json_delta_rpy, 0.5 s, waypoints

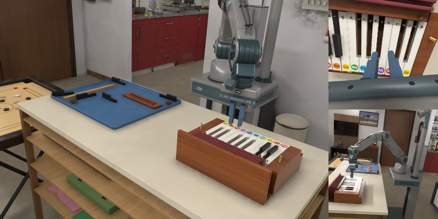R 567 355 141, 1 0 -100, 19 -98 0, 18. Base. Camera 1388 765 551, -69 -60 -39, -67 74 4

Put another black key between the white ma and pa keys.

{"arm": {"position": {"x": -9.6, "y": -201.5, "z": -1.8}, "rotation": {"roll": -0.4, "pitch": 0.5, "yaw": 22.4}, "grip": 0.19}}
